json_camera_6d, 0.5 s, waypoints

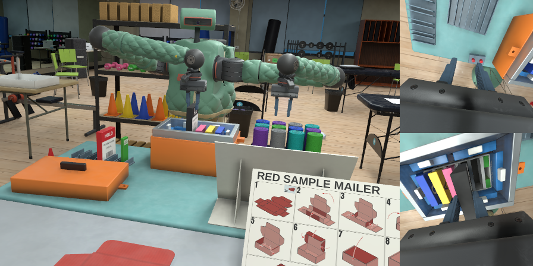R -32 -117 1568, -4 96 27, -97 -10 20, 28. L 354 -85 1514, -5 96 27, -97 -10 20, 40. Camera 586, 5 -96 -27
{"right": {"position": [-0.032, -0.117, 1.568], "rotation": [-0.223, 0.259, -0.940, -0.974, -0.100, 0.203], "gripper": 0.028}, "left": {"position": [0.354, -0.085, 1.514], "rotation": [-0.218, 0.254, -0.942, -0.975, -0.101, 0.198], "gripper": 0.040}}

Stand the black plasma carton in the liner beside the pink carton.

{"right": {"position": [-0.035, -0.072, 1.579], "rotation": [-0.214, 0.259, -0.942, -0.975, -0.107, 0.192], "gripper": 0.000}, "left": {"position": [0.354, -0.085, 1.514], "rotation": [-0.218, 0.253, -0.943, -0.975, -0.102, 0.198], "gripper": 0.041}}
